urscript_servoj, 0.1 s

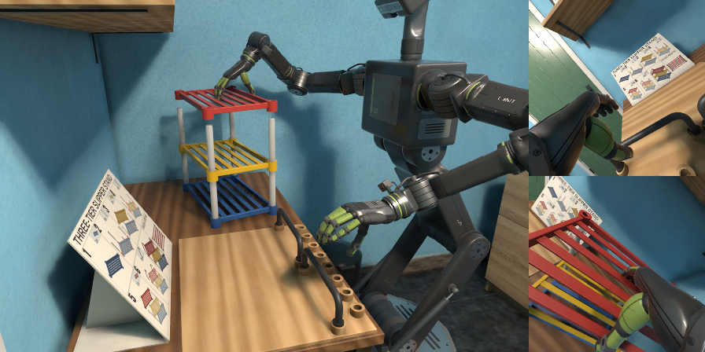R joints 76 60 -44 101 74 -90 21, 514 -317 402, 1 -1 -100, 98 21 0, 96, tips 16 -21 118, 21 115 118, 4 113 122, -13 114 118, -28 106 101. L joints 58 91 -106 129 -43 -47 122, 409 363 161, 57 1 -82, -82 0 -57, 76, tips 15 -1 125, 21 -92 126, 4 -92 126, -13 -93 121, -27 -93 108. Torso joints 460. Base. Camera 740 1046 591, -22 -92 -34, -97 24 -2
servoj([1.3297, 1.0478, -0.7673, 1.7638, 1.2851, -1.5750, 0.3611]) # right
rq_move(0) # right
set_thumb([0.016, -0.021, 0.118]) # right
set_index([0.021, 0.115, 0.118]) # right
set_middle([0.004, 0.113, 0.122]) # right
set_ring([-0.013, 0.114, 0.118]) # right
set_little([-0.028, 0.106, 0.101]) # right
servoj([1.0126, 1.5900, -1.8570, 2.2440, -0.7536, -0.8172, 2.1351]) # left
rq_move(52) # left
set_thumb([0.015, -0.001, 0.125]) # left
set_index([0.021, -0.092, 0.126]) # left
set_middle([0.004, -0.092, 0.126]) # left
set_ring([-0.013, -0.093, 0.121]) # left
set_little([-0.027, -0.093, 0.108]) # left
set_torso([0.460])
set_base([0.000, 0.000, 0.0000])

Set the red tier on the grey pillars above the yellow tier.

servoj([1.3263, 1.0532, -0.7642, 1.7626, 1.2856, -1.5687, 0.3573]) # right
set_thumb([0.013, 0.014, 0.124]) # right
set_index([0.020, 0.086, 0.125]) # right
set_middle([0.005, 0.100, 0.123]) # right
set_ring([-0.012, 0.097, 0.123]) # right
set_little([-0.028, 0.107, 0.100]) # right
servoj([1.0135, 1.5867, -1.8560, 2.2472, -0.7486, -0.8202, 2.1293]) # left
set_middle([0.004, -0.093, 0.126]) # left
set_little([-0.028, -0.094, 0.108]) # left
